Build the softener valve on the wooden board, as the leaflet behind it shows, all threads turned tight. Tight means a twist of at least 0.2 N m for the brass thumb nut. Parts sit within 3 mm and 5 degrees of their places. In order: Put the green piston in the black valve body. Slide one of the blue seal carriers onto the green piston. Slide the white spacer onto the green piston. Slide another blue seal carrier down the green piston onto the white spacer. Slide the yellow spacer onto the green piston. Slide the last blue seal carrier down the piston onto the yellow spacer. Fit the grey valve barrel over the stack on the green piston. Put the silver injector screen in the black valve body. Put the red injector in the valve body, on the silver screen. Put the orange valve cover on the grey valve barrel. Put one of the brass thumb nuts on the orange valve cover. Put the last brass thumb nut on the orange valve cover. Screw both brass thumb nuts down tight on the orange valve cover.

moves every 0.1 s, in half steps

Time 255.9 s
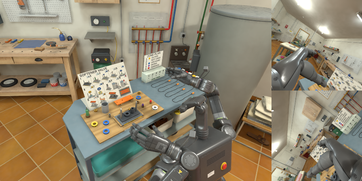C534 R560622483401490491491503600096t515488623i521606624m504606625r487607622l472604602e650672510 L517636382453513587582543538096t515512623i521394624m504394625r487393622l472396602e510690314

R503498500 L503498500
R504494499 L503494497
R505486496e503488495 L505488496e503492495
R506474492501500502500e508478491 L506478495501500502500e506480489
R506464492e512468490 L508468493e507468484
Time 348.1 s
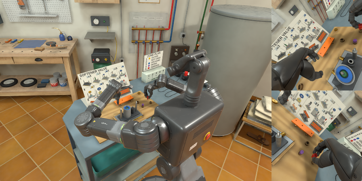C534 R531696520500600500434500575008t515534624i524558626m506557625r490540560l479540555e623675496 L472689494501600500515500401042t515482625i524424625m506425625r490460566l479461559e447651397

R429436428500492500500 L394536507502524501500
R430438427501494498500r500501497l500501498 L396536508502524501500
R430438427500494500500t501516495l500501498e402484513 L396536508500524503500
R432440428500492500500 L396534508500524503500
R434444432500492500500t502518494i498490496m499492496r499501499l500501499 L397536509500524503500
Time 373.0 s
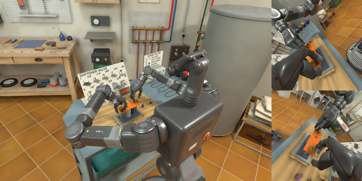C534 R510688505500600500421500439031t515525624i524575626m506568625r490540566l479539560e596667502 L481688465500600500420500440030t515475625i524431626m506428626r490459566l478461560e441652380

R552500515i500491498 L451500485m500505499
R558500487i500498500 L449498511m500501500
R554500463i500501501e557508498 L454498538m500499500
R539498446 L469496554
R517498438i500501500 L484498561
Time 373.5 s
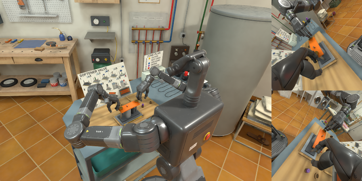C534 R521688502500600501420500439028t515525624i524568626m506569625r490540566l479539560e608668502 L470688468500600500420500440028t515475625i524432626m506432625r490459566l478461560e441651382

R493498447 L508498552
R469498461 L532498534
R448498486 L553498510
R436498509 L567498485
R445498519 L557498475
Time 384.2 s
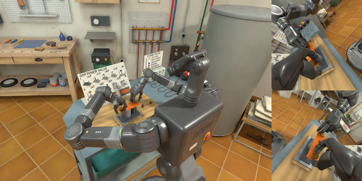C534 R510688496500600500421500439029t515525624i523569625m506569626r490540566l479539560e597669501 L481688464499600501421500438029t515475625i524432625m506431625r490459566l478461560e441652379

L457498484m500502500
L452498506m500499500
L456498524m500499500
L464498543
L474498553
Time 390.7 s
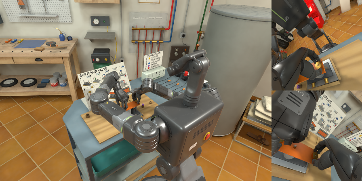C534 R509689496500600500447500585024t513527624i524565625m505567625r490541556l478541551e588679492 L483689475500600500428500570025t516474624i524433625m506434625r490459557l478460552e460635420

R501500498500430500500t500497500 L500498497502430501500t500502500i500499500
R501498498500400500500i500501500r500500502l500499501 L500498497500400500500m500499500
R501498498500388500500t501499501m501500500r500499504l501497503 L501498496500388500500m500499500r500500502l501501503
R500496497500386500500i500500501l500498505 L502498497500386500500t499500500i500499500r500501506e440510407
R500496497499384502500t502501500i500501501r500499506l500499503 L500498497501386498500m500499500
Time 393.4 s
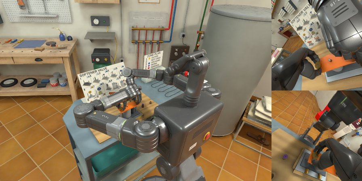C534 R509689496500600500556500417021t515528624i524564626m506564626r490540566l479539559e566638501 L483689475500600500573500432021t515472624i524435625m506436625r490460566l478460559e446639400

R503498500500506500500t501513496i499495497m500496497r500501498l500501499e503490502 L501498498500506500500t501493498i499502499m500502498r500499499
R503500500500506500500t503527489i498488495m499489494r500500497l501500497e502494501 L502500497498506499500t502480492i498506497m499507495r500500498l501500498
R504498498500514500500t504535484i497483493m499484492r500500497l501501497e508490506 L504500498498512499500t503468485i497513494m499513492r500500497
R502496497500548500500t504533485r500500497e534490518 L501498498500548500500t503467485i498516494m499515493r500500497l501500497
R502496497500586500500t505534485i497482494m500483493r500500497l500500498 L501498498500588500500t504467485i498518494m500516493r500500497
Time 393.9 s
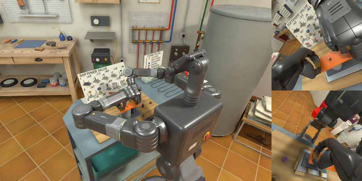C534 R509689496500600500542500409017t514531623i523563625m506564624r490540563l479540556e569636503 L483689475500600499561499421017t516469623i524436625m505437624r491460563l479460557e444638397

R502496497500600500500r500500497l500500498 L501496498500608500500t503467485m500516493r500500497l500500498
R501496496499594502500r500500497l500500498 L501496498501608498500r500500497l500500498e477480437
R500498497499578502500t511534485i497484494m498482492r500501497l500501498 L503498500501600498500m500517493r500500497l500500498
R498496499499562502500t513534484i497485494l500501498 L502496501503590500500
R497496498502548501500 L502496501503584500500r499499498l500499498
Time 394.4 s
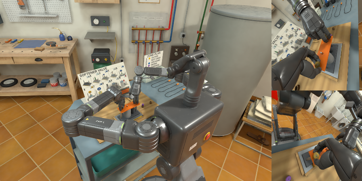C534 R510689496501600500470500404015t507532623i524560625m505563625r490541558l479541553e589638510 L482689475500600499478499402016t515469624i525438625m506437625r491460559l479460554e439635383

R497496498502538501500t516534484r500501498l500501498 L503496500501582498500
R497496498502530501500 L503496500501582498500
R496496499500522503500t517534484 L503496500500586500500t502466484m499516493r500499499l500499499e516542538
R496496499500512503500t518534484r499501499 L504498498500592500500
L504498498500592500500
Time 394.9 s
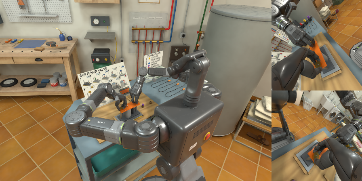C534 R510689496500600500450500414014t507532623i525560625m504563625r490542556l478542551e595638511 L482689475499600500419499442015t519469624i525438625m505439624r490459557l478459552e441641389

L504496498500584497500t499466484m501513493r500498499
Rt519534483i496484493r500501500 L505496496498570499500
L505496496500554500500t495466484m501512494l500500499
R497496498 L505496494499538502500
Rt519534483 L505496494
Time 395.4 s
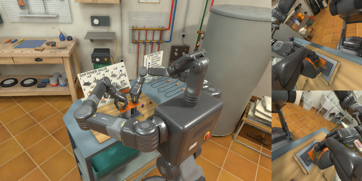C534 R510689496500600500449499414014t510532623i525560625m504563625r490543556l478542551e595638511 L482689475500600500400500492015t522468624i524437625m505440624r490457556l478458551e447643401

L505496494499508502500t492466484i497517493
hold
hold
R498496496501502498500t511522492i497489496m501490496 Lt496479493i497510497m500507497
R498494496t501504499i499498499m500498499 L505494494t499496499i499502500m500501500
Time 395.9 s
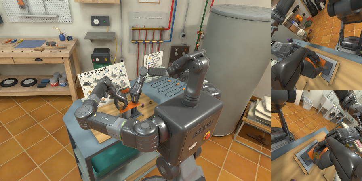C534 R510689496500600500449500414015t513531623i526561625m505563625r490543556l478542551e595638511 L482689475500600500400500494015t522469624i525437625m505440624r490457556l478458551e447643402

Rt499499500i500501500m500501500 Lt500501500i500499500m500499500
Rt500499500i500502500m499501500 Lt500501500i501499500m500498500
R498496499502500501500t501499500i500502500m500502500 L502496494t499501499i500498499m500498499
R500496500i500502500m500503500 L501496496t499501499i500497500m500498499
R501488498t501494500i500508500m500508500r500499502l500499502 L500488497t497506500i500492500m501492500r500502502l500501502
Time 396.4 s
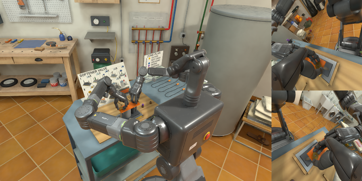C534 R509689496500600500449500414022t512527624i526564625m504566625r490543556l478542551e595638511 L483689475500600500400500495022t522473624i524435625m504437624r490457556l478458551e447643402

R504476501t502489500i499511500m501510500r500497504l500499503 L498476496t495510501i500491501m501489501r500501504l500501503
R518458509t503491500i498509500m501507500r500498506l501497504 L487458485t495507500m501491501r500503505l501502506
R535446520t502496500i498504500m502502500r500499503l501499505e531470506 L473446469t496503500i499497500r500501506l501500504
R558440532t501500500m501500500r500500502e551468506 L455438450l500500502e472466454
R574442539r500500502l500500503e562474505 L442442438r500499503l500500502
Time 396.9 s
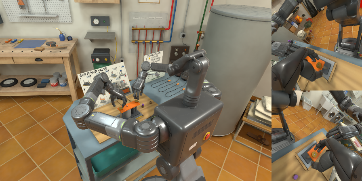C534 R515679500500600500449500414041t515518624i524574625m506574625r490540562l479539557e601633512 L477679470500600500400500495040t516481624i524426625m506426625r490460563l478460556e444638397

R569450538e557484501 L444450442r500500502
R551466529t500501500r500500502l500500502e538490499 L460466457t499500500m501499500r500500502
R528482516r500500502e521492499 L477482477l500500501
Rr500500502
Ll501500501
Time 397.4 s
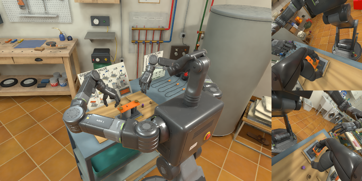C534 R527671506500600500449500414040t515519624i524574625m506574625r490540565l478539559e610630512 L468671461500600500400500495040t515481624i524426625m507425625r490459566l478460558e440634388

Rr500500501
hold
Ll500501501
hold
hold
R500498497
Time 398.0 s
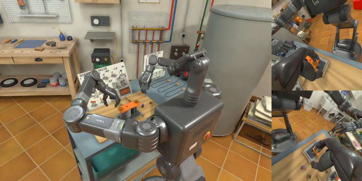C534 R527671506500600500449500414040t515519624i524574625m506574625r490540566l478539560e610630512 L468671461500600500400500495040t515481624i524426625m507425625r490459566l479461560e440634388

hold
hold
hold
hold
hold
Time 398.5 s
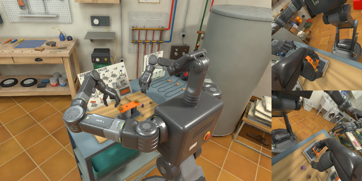C534 R526671506500600500449500414040t515519624i524574625m506574625r490540566l478539560e610630512 L468671461500600500400500495040t515481624i524426625m507425625r490459566l479461560e440634388

hold
hold
hold
hold
hold
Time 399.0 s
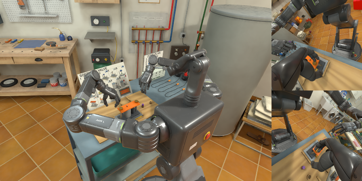C534 R526671506500600500449500414040t515519624i524574625m506574625r490540566l478539560e610630512 L468671461500600500400500495040t515481624i524426625m507425625r490459566l479461560e440634388

done
